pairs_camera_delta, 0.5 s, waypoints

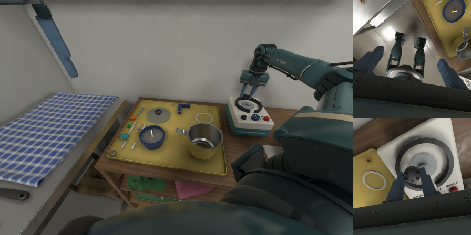R 361 -114 668, -1 74 67, 95 22 -23, 31. L -212 -52 170, 0 74 67, 82 -38 43, 110. Base. Head -35 42. Camera 1300, 0 -74 -67

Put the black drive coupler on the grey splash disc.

R: grip=-10 | L: position x=+1 y=+0 z=+0 | base forward=+3 left=+3 turn_left=-2.6
